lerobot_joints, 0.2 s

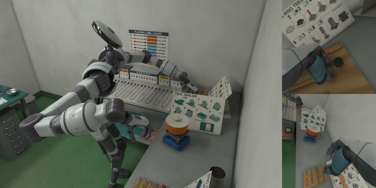R joints 119 120 -84 123 110 -74 -27, 346 -581 404, 1 0 -100, 86 50 0, 44, tips 21 26 153, 34 90 155, 9 91 155. L joints 78 61 -86 76 80 -29 2, 772 484 8, 0 0 -100, -97 26 -1, 4, tips 24 -39 134, 27 -74 136, 9 -54 93. Torso joints 524. Base. Camera 460 -1360 1127, -11 86 -51, 99 11 -3
{"right_j1.pos": 118.8, "right_j2.pos": 120.2, "right_j3.pos": -84.4, "right_j4.pos": 123.0, "right_j5.pos": 110.1, "right_j6.pos": -73.6, "right_j7.pos": -27.0, "right_grip.pos": 37, "right_thumb_x.pos": 21.0, "right_thumb_y.pos": 25.7, "right_thumb_z.pos": 153.2, "right_index_x.pos": 34.1, "right_index_y.pos": 90.4, "right_index_z.pos": 154.6, "right_middle_x.pos": 9.3, "right_middle_y.pos": 90.6, "right_middle_z.pos": 154.6, "left_j1.pos": 77.7, "left_j2.pos": 61.3, "left_j3.pos": -86.1, "left_j4.pos": 76.2, "left_j5.pos": 79.8, "left_j6.pos": -28.9, "left_j7.pos": 2.3, "left_grip.pos": 4, "left_thumb_x.pos": 24.1, "left_thumb_y.pos": -38.9, "left_thumb_z.pos": 134.2, "left_index_x.pos": 27.2, "left_index_y.pos": -73.5, "left_index_z.pos": 135.9, "left_middle_x.pos": 8.6, "left_middle_y.pos": -54.1, "left_middle_z.pos": 92.7, "t1.pos": 524.2, "forward.pos": 0.0, "left.pos": 0.0, "turn_left.pos": 0.0}

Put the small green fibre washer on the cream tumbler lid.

{"right_j1.pos": 118.8, "right_j2.pos": 120.2, "right_j3.pos": -84.4, "right_j4.pos": 123.0, "right_j5.pos": 110.2, "right_j6.pos": -73.7, "right_j7.pos": -27.0, "right_grip.pos": 38, "right_thumb_x.pos": 21.1, "right_thumb_y.pos": 25.5, "right_thumb_z.pos": 153.3, "right_index_x.pos": 34.2, "right_index_y.pos": 90.9, "right_index_z.pos": 154.6, "right_middle_x.pos": 9.3, "right_middle_y.pos": 91.0, "right_middle_z.pos": 154.6, "left_j1.pos": 77.8, "left_j2.pos": 61.4, "left_j3.pos": -86.1, "left_j4.pos": 76.5, "left_j5.pos": 79.5, "left_j6.pos": -29.1, "left_j7.pos": 2.6, "left_grip.pos": 0, "left_thumb_x.pos": 25.1, "left_thumb_y.pos": -44.9, "left_thumb_z.pos": 131.2, "left_index_x.pos": 28.2, "left_index_y.pos": -67.6, "left_index_z.pos": 132.9, "left_middle_x.pos": 8.6, "left_middle_y.pos": -54.1, "left_middle_z.pos": 89.7, "t1.pos": 524.0, "forward.pos": 0.0, "left.pos": 0.0, "turn_left.pos": 0.0}
